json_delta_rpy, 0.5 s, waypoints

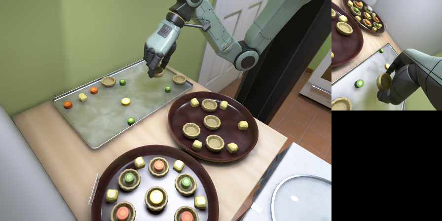R 521 -255 92, 7 -17 -98, 99 16 4, 31, tips 19 21 148, 19 89 149, 8 53 81, -14 50 71. Base. Camera 969 167 511, -54 -44 -71, -68 73 7

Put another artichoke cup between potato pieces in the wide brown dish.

{"arm": {"position": {"x": -7.7, "y": 194.9, "z": -0.8}, "rotation": {"roll": 0.5, "pitch": 0.2, "yaw": 22.2}, "grip": 0.14, "thumb": {"thumb_x": 0.0, "thumb_y": 4.2, "thumb_z": -0.5}, "index": {"index_x": 0.5, "index_y": -4.2, "index_z": -0.5}, "middle": {"middle_x": 0.0, "middle_y": -0.7, "middle_z": 0.7}, "ring": {"ring_x": 0.0, "ring_y": 0.0, "ring_z": -0.1}}}
